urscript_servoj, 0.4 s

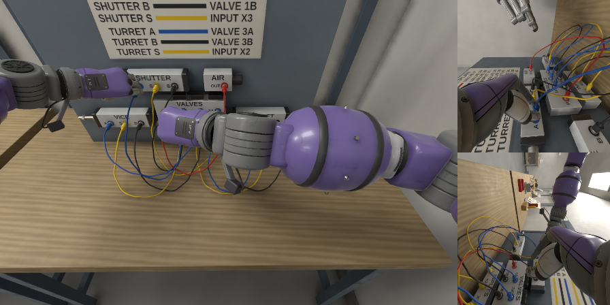R joints 97 28 -83 118 17 -47 4, 527 103 244, 83 13 -54, -3 98 20, 10, tips 15 29 125, 15 64 126, 7 44 74, -10 40 66. L joints 117 59 -104 79 -15 26 43, 676 254 251, 83 -10 -55, -1 98 -20, 1, tips 14 -36 125, 16 -59 126, 6 -45 65, -10 -42 58. Torso joints 442. Base. Head 0 45. Camera 164 0 528, 71 0 -70, 0 -100 0
servoj([1.6868, 0.4893, -1.4472, 2.0517, 0.2959, -0.8152, 0.0628]) # right
rq_move(229) # right
set_thumb([0.015, 0.029, 0.125]) # right
set_index([0.015, 0.064, 0.126]) # right
set_middle([0.007, 0.044, 0.074]) # right
set_ring([-0.010, 0.040, 0.066]) # right
servoj([2.0488, 1.0325, -1.8238, 1.3808, -0.2595, 0.4511, 0.7445]) # left
rq_move(252) # left
set_thumb([0.014, -0.036, 0.125]) # left
set_index([0.016, -0.059, 0.126]) # left
set_middle([0.006, -0.045, 0.065]) # left
set_ring([-0.010, -0.042, 0.058]) # left
set_torso([0.442])
set_base([0.000, 0.000, 0.0000])
set_head([-0.0002, 0.7797])

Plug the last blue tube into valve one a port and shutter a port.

rq_move(228) # right
set_thumb([0.015, 0.030, 0.124]) # right
set_middle([0.007, 0.044, 0.075]) # right
set_ring([-0.010, 0.041, 0.066]) # right
servoj([2.0332, 1.0050, -1.8047, 1.3195, -0.2493, 0.4998, 0.7262]) # left
rq_move(255) # left
set_thumb([0.016, -0.045, 0.122]) # left
set_index([0.017, -0.050, 0.123]) # left
set_middle([0.006, -0.045, 0.064]) # left
